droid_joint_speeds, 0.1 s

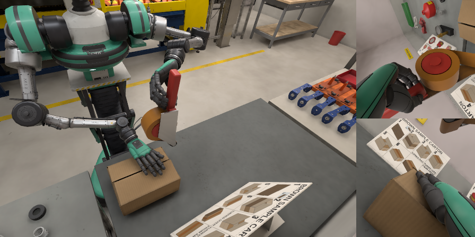R joints 43 18 -88 89 -23 -59 89, 477 75 58, 45 11 -89, 86 24 46, 29, tips 55 105 73, 27 145 95, 4 153 102, -18 145 98, -40 124 84. L joints 55 69 -46 127 68 -35 -62, 512 142 427, 94 -4 -34, 6 100 6, 16, tips 16 -37 124, 22 -69 125, 5 -67 125, -12 -64 121, -28 -66 109. Torso joints 410. Base. Camera 900 -62 796, -61 37 -70, 46 88 7

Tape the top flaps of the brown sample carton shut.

[0.08, -0.01, -0.16, -0.08, -0.02, 0.01, 0.18, 0.69, 0.000, 0.000, 0.000, 0.001, -0.007, 0.013, 0.000, 0.000, 0.000, 0.000, 0.000, 0.000, 0.000, 0.000, 0.000, 0.04, -0.75, -0.21, 0.03, -1.02, -0.51, 0.59, 0.99, 0.000, 0.000, 0.000, 0.000, 0.000, 0.000, 0.000, 0.000, 0.000, 0.000, 0.000, 0.000, 0.000, 0.000, 0.000, -0.004, 0.000, 0.000, 0.00]
